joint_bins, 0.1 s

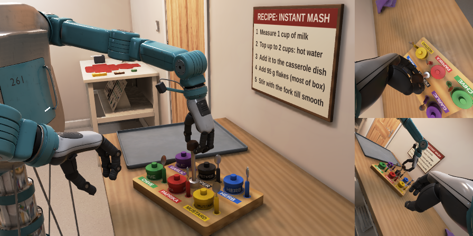R joints 64 75 -73 96 133 -41 -67, 476 -302 233, 18 30 -94, 47 81 34, 28, tips 15 26 125, 24 68 125, 6 69 125. L joints 83 -3 -86 34 76 -74 1, 580 55 166, -34 32 -88, -73 50 46, 28, tips 16 -26 124, 24 -70 125, 6 -68 124. Torso joints 384. Base. Camera 762 -817 530, -24 92 -31, 97 23 -5

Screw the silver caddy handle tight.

128 128 128 128 128 128 128 73 128 128 128 128 128 128 128 128 128 127 126 132 125 131 126 81 34 128 128 128 128 128 128 128 128 128 128 128 128 128
